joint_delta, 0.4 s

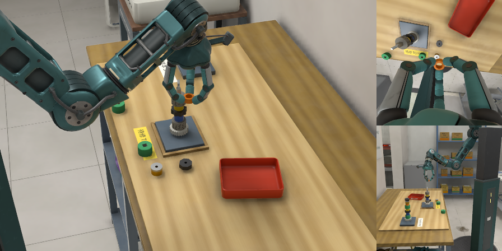R joints -70 26 97 33 -97 135, 182 450 224, 0 0 -100, 60 -80 0, 19, tips 0 -17 153, 15 9 153, -16 9 152. Torso joints 817. Base. Camera 878 -333 962, -52 59 -62, 75 67 0

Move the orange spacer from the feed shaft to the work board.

R587444445527545373485t500506498i493496497m506497497 B500500500
